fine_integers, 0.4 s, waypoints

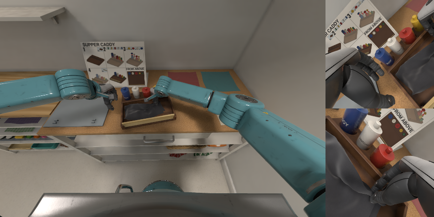R 584 44 857, -3 -1 -100, 94 34 -3, 0, tips 13 38 126, 21 53 126, 1 52 127. L 481 236 968, 0 0 -100, -100 -7 0, 45, tips 15 -17 125, 21 -77 125, 4 -76 126. Base. Head 0 52. Camera 143 0 1358, 62 0 -79, 0 -100 0
58434,4406,85719,-17869,-25607,349,0,1337,3763,12615,2111,5272,12611,79,5232,12664,48098,23554,96769,23013,-21365,4,4458,1465,-1697,12457,2105,-7672,12542,389,-7638,12562,0,0,0,17,9070

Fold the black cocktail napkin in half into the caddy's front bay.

59703,1421,86847,-17928,-25666,160,0,1850,7130,11214,1932,3358,11738,445,3998,12003,48098,23548,96775,23016,-21367,-2,4458,1476,-1682,12458,2102,-7680,12539,393,-7645,12557,17,-1,1,-2,9075
